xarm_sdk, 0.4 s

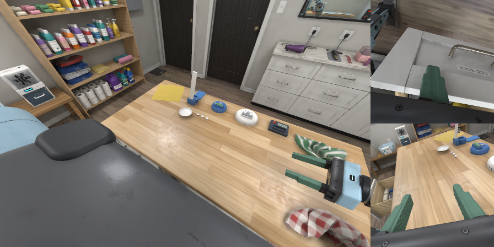R 464 -143 1017, 17 92 -34, 98 -18 -2, 68. L -116 417 616, 28 1 -96, 0 100 1, 0. Base. Head 32 47. Camera 137 42 1392, 58 36 -73, 53 -85 0
right.set_servo_cartesian([463.8, -142.5, 1016.8, -177.0, -69.9, 76.7])
right.set_gripper_position(528)
left.set_servo_cartesian([-115.7, 417.2, 616.0, 179.6, 16.4, -179.9])
left.set_gripper_position(0)
base.move(0.0, 0.0, 0.0)
head.move(32.1, 46.9)

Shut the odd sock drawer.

left.set_servo_cartesian([-93.6, 417.1, 614.3, 179.7, 18.7, -180.0])
base.move(0.0, -0.1, 0.0)
head.move(32.1, 47.0)
